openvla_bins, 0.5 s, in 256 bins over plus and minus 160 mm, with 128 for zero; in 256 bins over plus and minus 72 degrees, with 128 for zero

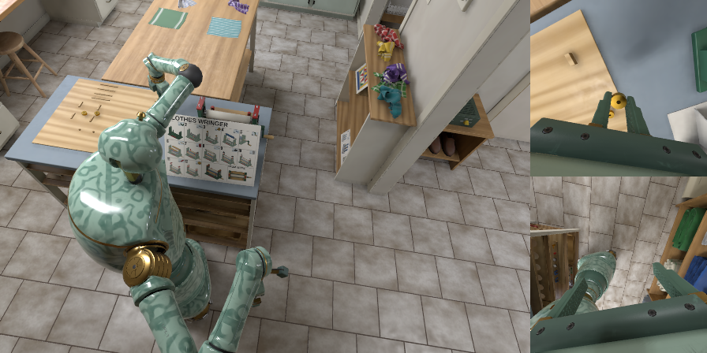R -45 331 912, -8 54 84, 26 82 -51, 110. L -516 -393 1499, -10 54 84, 73 61 -31, 24. Base. Camera 1219, 9 -54 -84

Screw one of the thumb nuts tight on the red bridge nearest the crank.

128 128 128 128 128 128 255 128 128 128 128 128 128 2 129 118 113
